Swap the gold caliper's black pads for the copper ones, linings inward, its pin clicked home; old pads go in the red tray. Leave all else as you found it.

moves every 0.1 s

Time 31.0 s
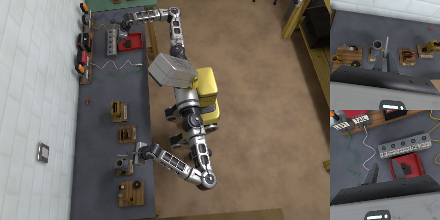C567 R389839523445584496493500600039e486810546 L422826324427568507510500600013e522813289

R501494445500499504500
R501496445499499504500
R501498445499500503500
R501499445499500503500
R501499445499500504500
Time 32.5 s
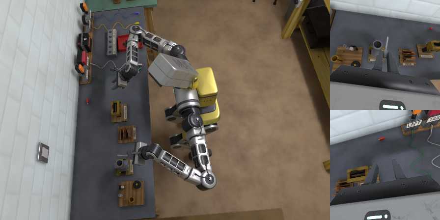C567 R389835433429571495493500600039e427806508 L422826324427568507509500600013e522813289

R501499446500499504500
R501501448500499504500e484496449
R500505453499500503496e489498453
R498513465499500503500e494503465
R497521478 L500500500
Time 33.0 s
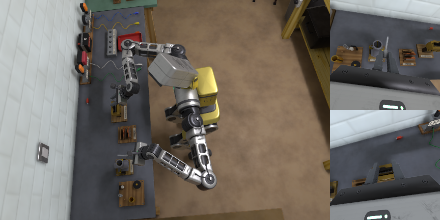C567 R389837408425566495493500600035e418805482 L422826323427568507510500600013e522813289

R496521490
R497517497
R499510500
R499503501500500500497
hold
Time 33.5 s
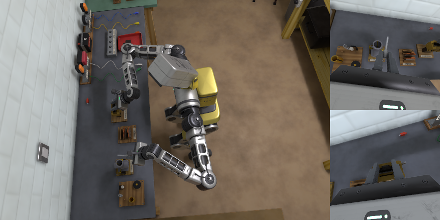C567 R388845405425565494492500600033e418809479 L422826324427568507510500600013e522813289

hold
hold
hold
R500500500500500500468
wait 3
R500498500
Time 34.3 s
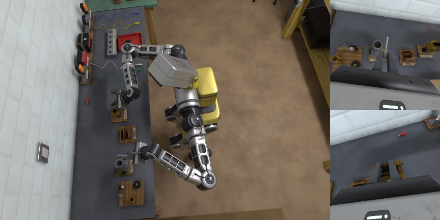C567 R388845405425566494492500600021e418809479 L422826324427568507510500600013e522813289

R500490500
R500480500
R500469500
R501464503
R503467517500500499500
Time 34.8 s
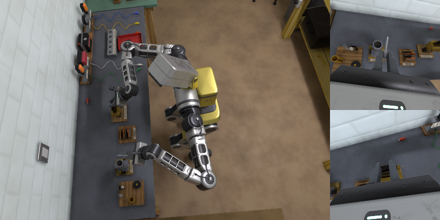C567 R388833405425566494492500600021e418803480 L422826323427568507510500600013e522813289

R505475532500500498500
R506486545500500497500
R506496551501500496500
R507501554501500496500
R507503554500500496500e524504554
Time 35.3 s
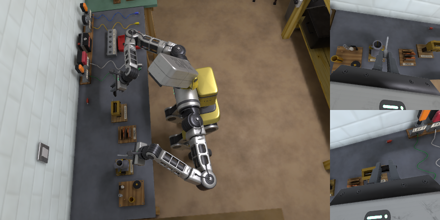C567 R391826429429570494492500600021e425802503 L422826324427568507510500600013e522813289

R507504554500501496500
R507503554501501496500
R508504554501500496500
R508504553501500496500
R507503553500500496500
